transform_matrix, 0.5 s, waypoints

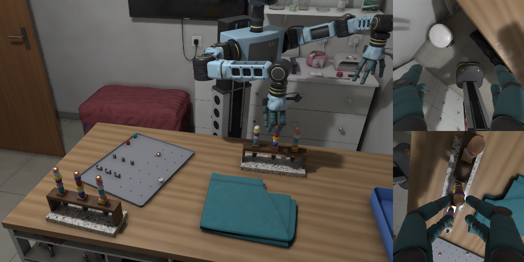R 524 -320 1042, -1 0 -100, 89 -46 -1, 22, tips 18 -19 131, 19 19 131, -19 19 131, -19 -19 131. L 562 185 1140, 0 0 -100, 0 -100 0, 112, tips 19 66 131, 19 -66 131, -19 -66 131, -19 66 131. Base. Camera 1245 -1132 1657, -72 47 -52, 55 84 0
right matrix: 0.456 0.890 -0.006 0.524 0.890 -0.456 0.001 -0.320 -0.002 -0.006 -1.000 1.042; gripper: 0.022; thumb: 0.018 -0.019 0.131; index: 0.019 0.019 0.131; middle: -0.019 0.019 0.131; ring: -0.019 -0.019 0.131
left matrix: 1.000 0.001 -0.002 0.562 0.001 -1.000 0.001 0.185 -0.002 -0.001 -1.000 1.140; gripper: 0.112; thumb: 0.019 0.066 0.131; index: 0.019 -0.066 0.131; middle: -0.019 -0.066 0.131; ring: -0.019 0.066 0.131
base: 0.000 0.000 0.000

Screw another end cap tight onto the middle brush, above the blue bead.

right matrix: 0.464 0.886 -0.007 0.525 0.886 -0.464 0.002 -0.321 -0.002 -0.007 -1.000 1.041; gripper: 0.000; thumb: 0.019 -0.016 0.131; index: 0.019 0.015 0.130; middle: -0.019 0.010 0.131; ring: -0.019 -0.010 0.131
left matrix: 1.000 0.001 0.000 0.562 0.001 -1.000 0.001 0.185 0.000 -0.001 -1.000 1.140
